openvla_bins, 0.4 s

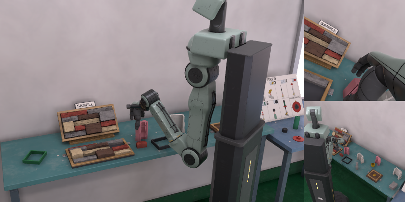R -90 113 1917, -15 84 52, -22 -54 81, 69, tips 19 11 149, 31 99 150, 9 99 150, -14 48 79. Base. Camera 1802, 2 -92 -39

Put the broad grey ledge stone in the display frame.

196 103 170 140 158 149 151 128 130 128 128 128 128 128 128 128 128 128 128 128 128 128
